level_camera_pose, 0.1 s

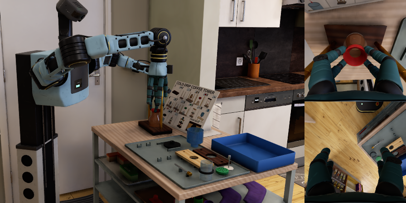R 27 296 1313, 0 100 0, 21 0 98, 112, tips 19 -66 131, 19 66 131, -19 66 131, -19 -66 131. L 37 558 2144, -7 100 -3, 42 0 -91, 39, tips 19 27 130, 19 -28 131, -19 -29 131, -19 28 131. Base. Camera 1509, 1 23 97, 100 -3 0
R507574578500600500521500598112t500500500i500500500m500500500r500500500 L509640786493600497542500409039t500500500i500500500m500500500r500500500 B500500500

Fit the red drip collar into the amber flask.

L509640786501600500542500409025t500488497i500519494m500519494r500481494
